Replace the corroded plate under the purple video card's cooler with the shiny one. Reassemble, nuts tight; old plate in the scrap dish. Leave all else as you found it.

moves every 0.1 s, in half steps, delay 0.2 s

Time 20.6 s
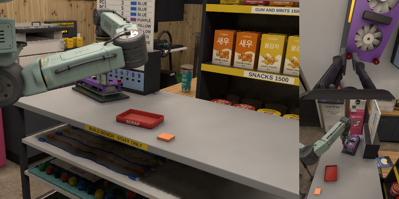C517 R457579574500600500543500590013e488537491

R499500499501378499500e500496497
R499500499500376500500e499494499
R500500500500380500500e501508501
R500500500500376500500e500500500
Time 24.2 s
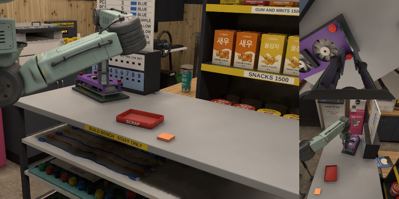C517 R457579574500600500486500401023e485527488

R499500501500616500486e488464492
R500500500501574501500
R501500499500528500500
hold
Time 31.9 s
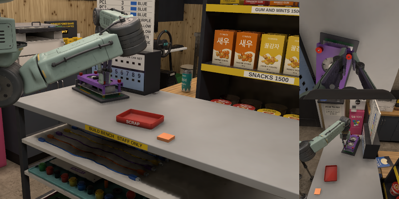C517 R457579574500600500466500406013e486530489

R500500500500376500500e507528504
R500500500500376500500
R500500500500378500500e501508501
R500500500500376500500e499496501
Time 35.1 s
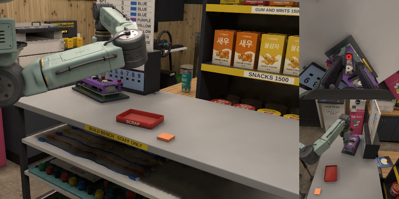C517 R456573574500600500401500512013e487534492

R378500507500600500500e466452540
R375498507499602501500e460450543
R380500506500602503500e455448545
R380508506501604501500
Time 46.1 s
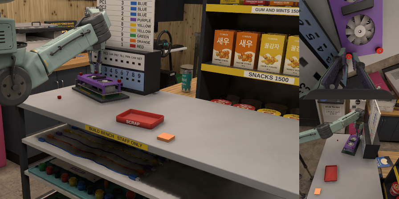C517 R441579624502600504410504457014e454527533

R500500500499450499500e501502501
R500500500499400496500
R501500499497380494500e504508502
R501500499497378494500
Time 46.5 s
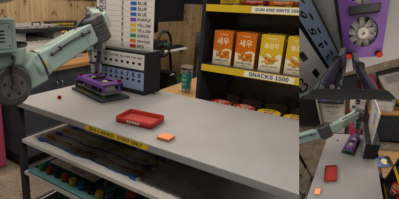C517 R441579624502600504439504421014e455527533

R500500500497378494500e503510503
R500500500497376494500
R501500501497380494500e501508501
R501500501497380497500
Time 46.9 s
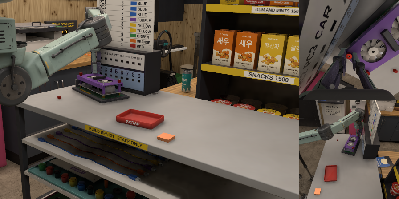C517 R441579624503600504514503401014e455530534

R501500501497378497500e503508500
R501500501497378494500
R501500501497376494500e500506503
R500500503496380496500
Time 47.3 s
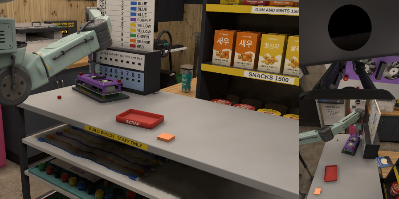C517 R441579624503600504586500449014e456532534

R500500503496378496500e497506503
R499500501499378496500
R499500501499376496500
R499500501497378494500e499506501
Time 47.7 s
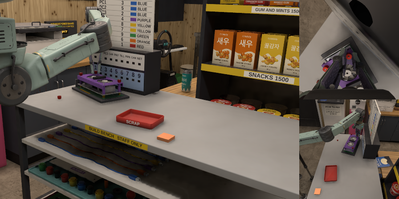C517 R441579624502600503594497535014e456533534

R499500501497378494500
R499500501497378494500e500502500
R499500501499378496500
R500500500499378496500e503504500
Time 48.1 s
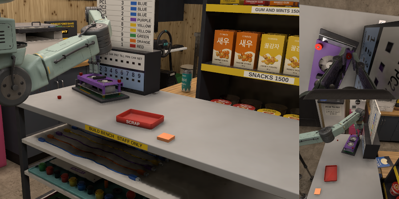C517 R441579624503600503531496595014e456535535

R500500500499380496500
R500500500497378494500e500504503
R500500500497378494500
R500500500496378496500e499502501
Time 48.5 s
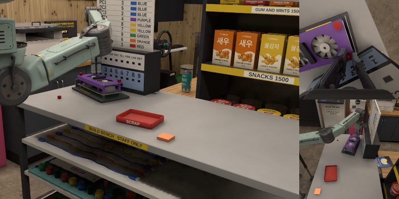C517 R441579624502600504445498583014e456536535

R500500500496380496500
R500500500497388494510
R500500500500426497508e503498497
hold
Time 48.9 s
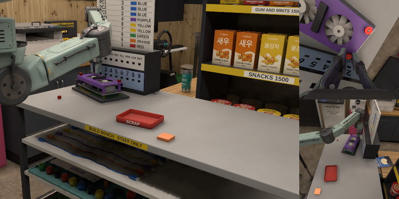C517 R441579624503600504400503504017e456537535

R500500500500496500500
R499500501500508500500
R500500500501550501500
R500500500501596504500
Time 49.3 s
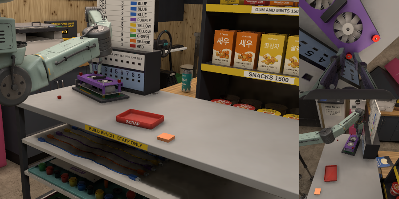C517 R441579624503600504400503501022e456537535

R500500500501618504500e497496500
R500500500503620503500
R501500501503620503500e499494496
R501500501503622506500
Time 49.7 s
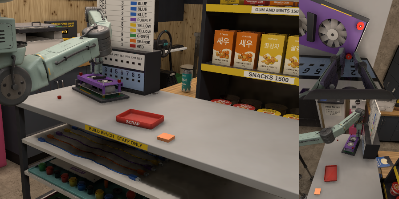C517 R441579624503600504438499579022e456536535

R500500500503620506500e499492499
R500500500504622504500
R501500499503624503500
R501500499503624506500e500494500
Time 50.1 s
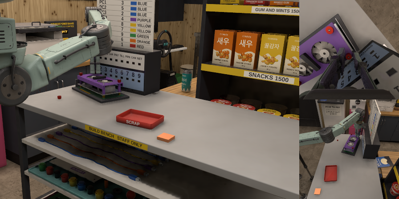C517 R441579624503600504511496599022e456535535

R500500500503622506500
R500498500503622503500e497488497
R500500500503622503500
R500500500504620504500e500490497
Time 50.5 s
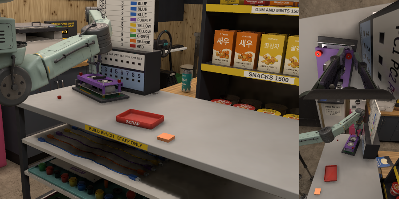C517 R441579624503600504585496552022e456534535

R501502499503620506500
R501500499503622506500e499492499
R499500499503620506500
R499498499504622504500e499486499
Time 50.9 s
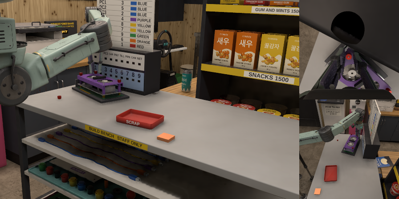C517 R441579624502600504590499457022e456532534

R500500500504624504500
R500500500503622506500e496488498
R500500500503622506500
R497498500501622504500
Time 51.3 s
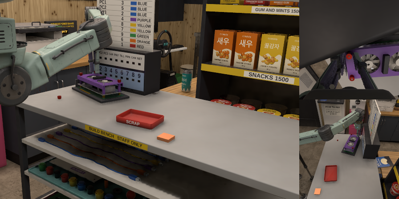C517 R441579624502600504521503402022e455530534

R497500500501620504500e494488497
R500502500504620504500
R500500500504624504500
R500500500503616506486e496488498
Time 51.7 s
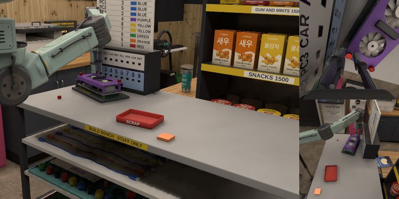C517 R441579624503600504437505422022e455528533

R499498501503574503500
R500498500500530500500
hold
hold
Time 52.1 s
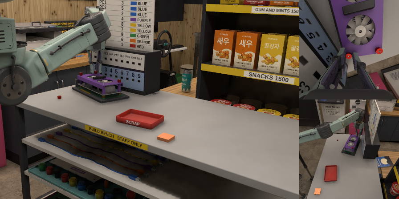C517 R441579624503600503410504457015e454526533

hold
hold
R500500500499450499500
R501500499499400496500e507510502
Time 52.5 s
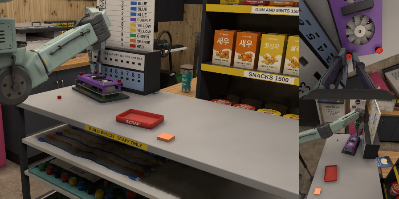C517 R441579624503600503412504453014e454526533

R501500499499382496500
R501500499497380494500e504508502
R500500500497376494500
R501500501497376494500e501508501
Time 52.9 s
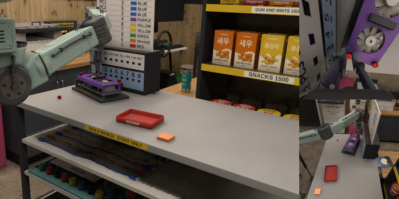C517 R441579624502600504468504405014e455529533

R501500501497378497500
R501500501496376496500e500508500
R501500501497378494500
R501500501497380494500
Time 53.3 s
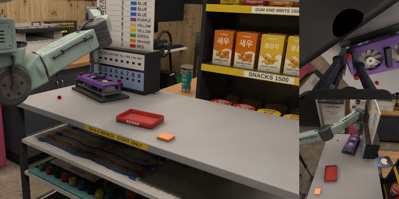C517 R441579624502600503556502417014e455531534

R501500501499376496500e503506503
R500500503497378497500
R500500503497378494500
R499500501497376494500e498506504
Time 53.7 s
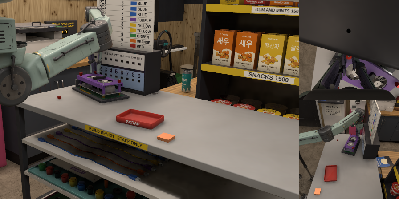C517 R441579624502600504600499490014e456533534

R499500501497378494500
R499500501497380494500e499504501
R499500501497380494500
R499500501499378496500e501504501
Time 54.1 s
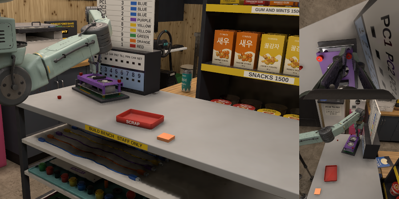C517 R441579624502600503560496580014e456534535

R500500500499378496500
R500500500499378496500e503502500
R500500500497380494500
R500500500497378494500
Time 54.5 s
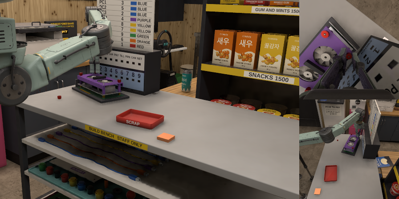C517 R441579624502600504486497599014e456536535

R500500500497376494500e500504503
R500500500496376496500
R500500500496378496500e499500499
R500500500499384496510
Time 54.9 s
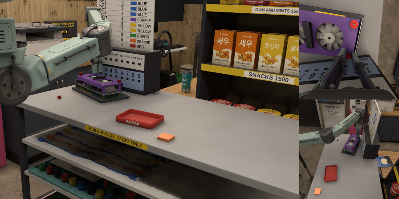C517 R441579624502600503409501542014e456537535

R500500500500428497509
R500502500499474499500
hold
R500500500500508500500
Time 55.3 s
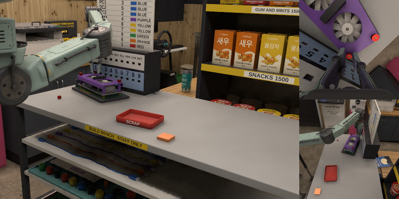C517 R441579624502600504400502499023e457537535

R500500500501550501500
R500500500503594503500e500492497
R499500501503618503500
R501498501504624504500e499492501
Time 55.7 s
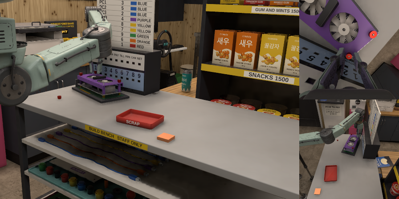C517 R441579624503600504410501543023e456537535

R500500500503622506500
R503500500503622506500e499492499
R500500500503622506500
R500498500503624503500
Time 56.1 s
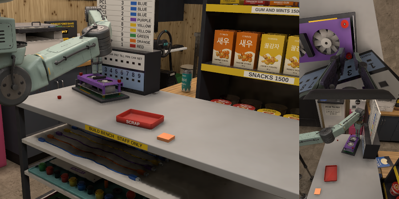C517 R441579624502600504477497597023e456536535

R500500500503624503500e499492499
R500502500504622504500
R501500499503622506500e500490497
R501500499503620506500
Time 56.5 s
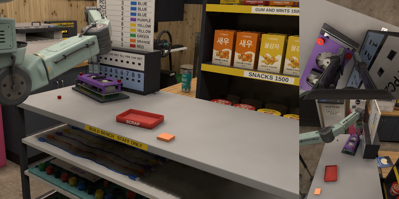C517 R441579624503600504562495578023e456535535

R500498500504624504500
R500500500504622504500e500492497
R500500500503620506500
R500500500503622506500e496488501
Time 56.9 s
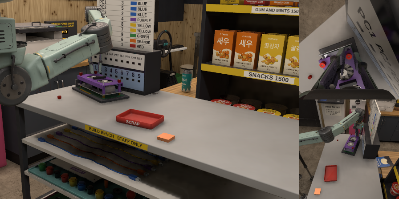C517 R441579624503600504600497499023e456533534

R499500499501622504500
R499500499501622504500e496490498
R500500500504620504500
R500500500504620504500e500490494
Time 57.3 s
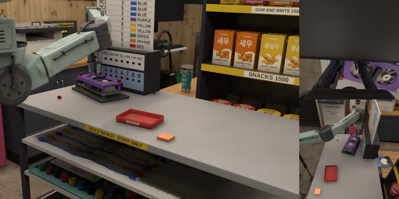C517 R441579624503600503570500428023e455531534

R500500500503620506500
R500500500503624506500e496488498
R499500501504624504500
R500498500503624503500e494486497
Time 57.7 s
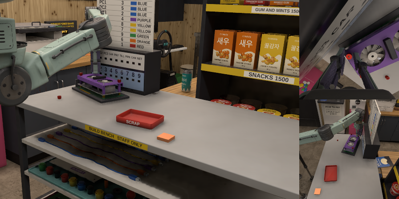C517 R441579624503600504477504403023e455529534

R499500499503620506500
R500500500503614506486e496488498
R500500500503572503500
R500498500500528500500
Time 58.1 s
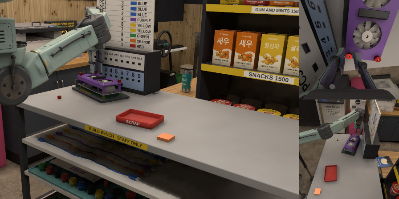C517 R441579624502600503416504446023e454527533

R500500500500506500500
hold
hold
hold
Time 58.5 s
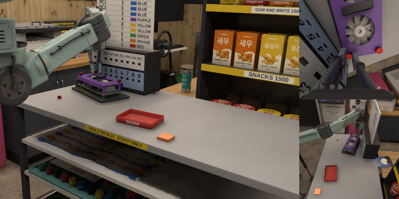C517 R441579624503600504410504457014e454526533

hold
R500500500499450499500
R500500500497400497500e504510502
R500500500497378494500
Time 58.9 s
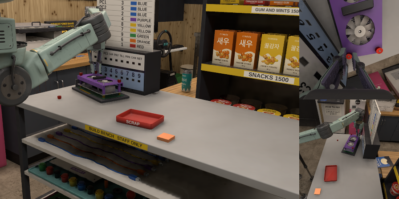C517 R441579624502600503423504437014e454527533

R500500500497376494500e503508500
R500500500499378496500
R500500500497378497500
R500500500496378496500e501508501
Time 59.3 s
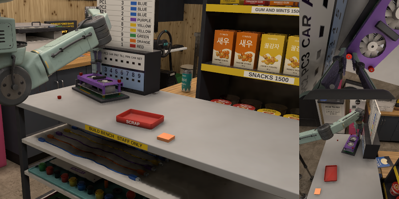C517 R441579624502600504502504400014e455529533

R501500501497380494500
R501500501499376496500e503506500
R501500501497378497500
R500500500496376496500
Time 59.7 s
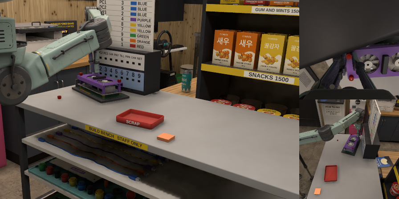C517 R441579624502600504579501439013e456531534

R499500501497378494500e500506503
R499500501497376494500
R499500501497378494500e500504500
R500500500497378494500
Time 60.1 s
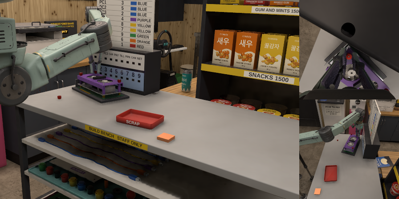C517 R441579624503600503597497524013e456533535

R500500500499376496500e503504500
R500500500497376497500
R499500501497380494500e499502501
R499500501497380494500
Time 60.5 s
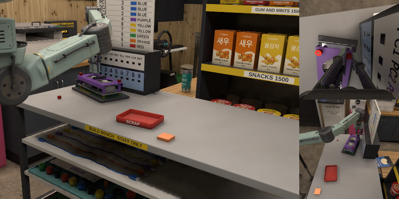C517 R441579624502600504551496586013e456535535

R500500500497378494500
R500500500497380497500e500504503
R500500500496376496500
R500500500497376494500
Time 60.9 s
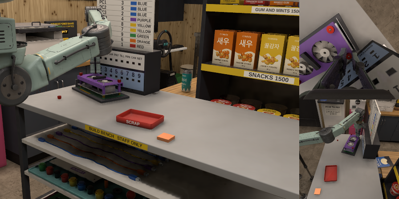C517 R441579624502600503455498589013e456536535

R500500500499376496500e503502500
R500500500499380496500
R500500500497388494510
R500500500499430496509
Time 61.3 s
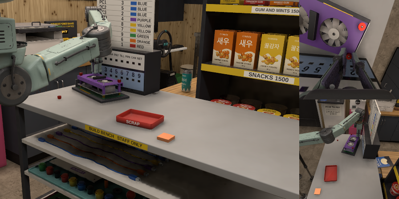C517 R441579624502600504402501521013e457537535

R500500500499472499500
R500500500
R499500501500508500500e499492496
R500500500501550501500e500492497
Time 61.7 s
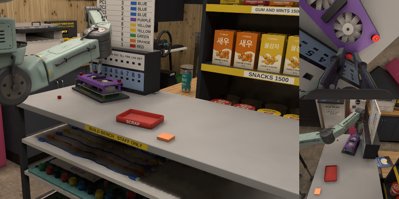C517 R441579624503600503400503499022e456538536

R500500500503596503500
R501500501504618504500e500496500
R500500500503620506500
R501498499503622506500e500490497
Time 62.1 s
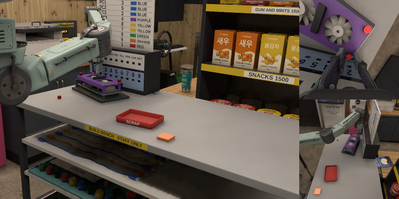C517 R441579624503600504422500563022e456537535

R500500500503622503500
R501500501503620503500
R500502500503622506500e500498500
R503500500503622506500
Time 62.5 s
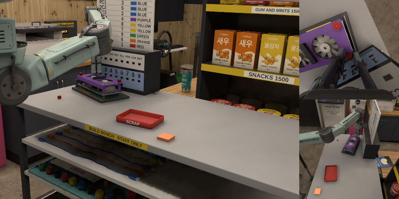C517 R441579624503600504489497599022e456536535

R500498500503620503500e497490497
R500500500503622503500
R500500500504620504500e500490497
R501500499503620506500
